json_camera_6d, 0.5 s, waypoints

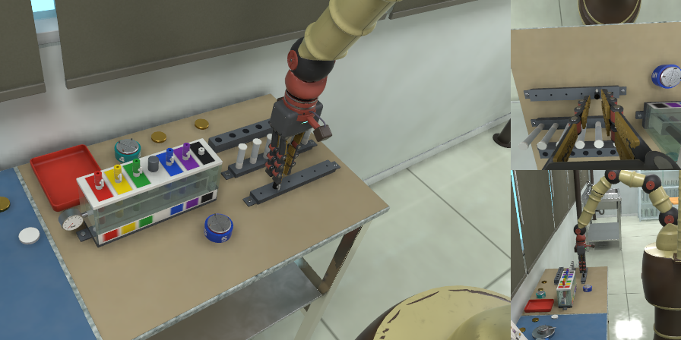R 56 -3 1047, -16 71 69, -80 31 -51, 24. Camera 782, 16 -71 -69
{"arm": {"position": [0.056, -0.003, 1.047], "rotation": [0.572, 0.635, -0.519, -0.805, 0.312, -0.505], "gripper": 0.024}}

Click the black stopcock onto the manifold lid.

{"arm": {"position": [0.053, 0.011, 1.060], "rotation": [0.572, 0.635, -0.519, -0.803, 0.307, -0.510], "gripper": 0.024}}
